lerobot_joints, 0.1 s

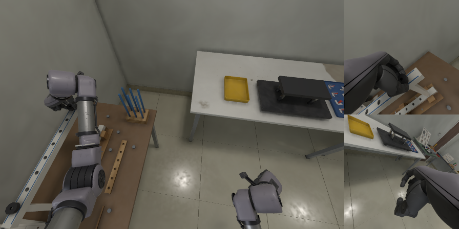R joints -29 5 131 -29 -87 66, 262 -379 205, 0 0 -100, 42 -91 0, 17, tips 15 24 109, 23 69 110, 5 44 74, -11 40 66, -27 37 60. L joints 46 3 67 -31 -96 59, 640 395 364, 0 -1 -100, -35 -94 0, 24, tips 15 -27 124, 22 -66 125, 5 -67 125, -11 -40 61, -27 -37 55. Torso joints 546. Base. Head -6 60. Camera 226 -7 923, 50 -6 -87, -11 -99 0
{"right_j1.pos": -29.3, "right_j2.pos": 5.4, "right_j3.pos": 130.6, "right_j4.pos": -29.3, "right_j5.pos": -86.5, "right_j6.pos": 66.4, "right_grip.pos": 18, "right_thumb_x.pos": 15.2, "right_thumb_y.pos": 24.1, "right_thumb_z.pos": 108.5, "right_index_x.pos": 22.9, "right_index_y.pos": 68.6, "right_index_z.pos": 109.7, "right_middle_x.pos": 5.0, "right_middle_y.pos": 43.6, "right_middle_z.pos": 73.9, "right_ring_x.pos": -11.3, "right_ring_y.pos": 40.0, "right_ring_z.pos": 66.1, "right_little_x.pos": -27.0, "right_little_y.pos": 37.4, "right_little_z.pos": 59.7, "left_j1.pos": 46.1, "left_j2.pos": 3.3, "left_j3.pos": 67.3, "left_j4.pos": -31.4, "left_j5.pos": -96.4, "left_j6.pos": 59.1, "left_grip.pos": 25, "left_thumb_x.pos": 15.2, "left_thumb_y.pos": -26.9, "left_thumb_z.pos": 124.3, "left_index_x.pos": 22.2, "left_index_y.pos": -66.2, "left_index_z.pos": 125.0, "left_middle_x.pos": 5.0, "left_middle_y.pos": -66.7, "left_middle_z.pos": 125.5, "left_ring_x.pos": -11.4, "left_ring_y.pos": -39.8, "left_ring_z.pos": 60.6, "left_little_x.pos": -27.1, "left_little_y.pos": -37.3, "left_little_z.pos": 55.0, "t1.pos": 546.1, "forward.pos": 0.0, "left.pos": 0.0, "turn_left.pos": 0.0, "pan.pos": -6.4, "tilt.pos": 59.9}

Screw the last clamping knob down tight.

{"right_j1.pos": -29.2, "right_j2.pos": 5.3, "right_j3.pos": 130.6, "right_j4.pos": -29.4, "right_j5.pos": -86.5, "right_j6.pos": 66.3, "right_grip.pos": 18, "right_thumb_x.pos": 15.1, "right_thumb_y.pos": 24.2, "right_thumb_z.pos": 108.5, "right_index_x.pos": 23.0, "right_index_y.pos": 67.9, "right_index_z.pos": 109.6, "right_middle_x.pos": 5.0, "right_middle_y.pos": 44.0, "right_middle_z.pos": 74.2, "right_ring_x.pos": -11.3, "right_ring_y.pos": 39.9, "right_ring_z.pos": 66.2, "right_little_x.pos": -27.0, "right_little_y.pos": 37.4, "right_little_z.pos": 59.7, "left_j1.pos": 40.0, "left_j2.pos": 7.8, "left_j3.pos": 80.5, "left_j4.pos": -15.5, "left_j5.pos": -90.2, "left_j6.pos": 33.9, "left_grip.pos": 10, "left_thumb_x.pos": 18.2, "left_thumb_y.pos": -57.9, "left_thumb_z.pos": 112.4, "left_index_x.pos": 21.2, "left_index_y.pos": -52.7, "left_index_z.pos": 120.5, "left_middle_x.pos": 5.0, "left_middle_y.pos": -49.7, "left_middle_z.pos": 118.5, "left_ring_x.pos": -11.4, "left_ring_y.pos": -40.4, "left_ring_z.pos": 58.3, "left_little_x.pos": -27.0, "left_little_y.pos": -37.8, "left_little_z.pos": 53.7, "t1.pos": 546.1, "forward.pos": 0.0, "left.pos": 0.0, "turn_left.pos": 0.0, "pan.pos": -6.4, "tilt.pos": 59.9}
